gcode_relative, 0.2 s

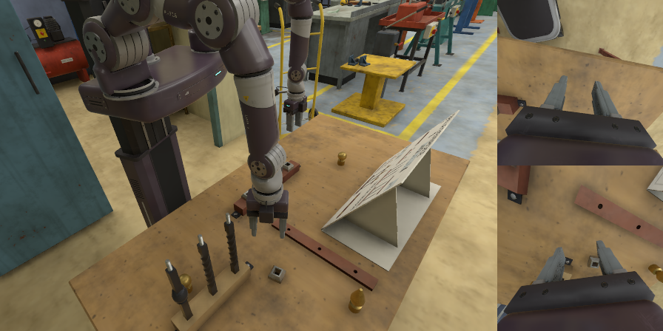R 425 -225 75, 1 0 -100, 96 27 1, 60. L 330 341 67, 0 -1 -100, 33 94 -1, 48. Base. Camera 588 -657 629, -35 72 -60, 92 40 -5

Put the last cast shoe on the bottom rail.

T1 G91 G1 X26.2 Y-32.5 Z-13.0 A0.2 B-0.1 C-10.6 S60.5
T2 G91 G1 X0.1 Y-0.3 Z0.1
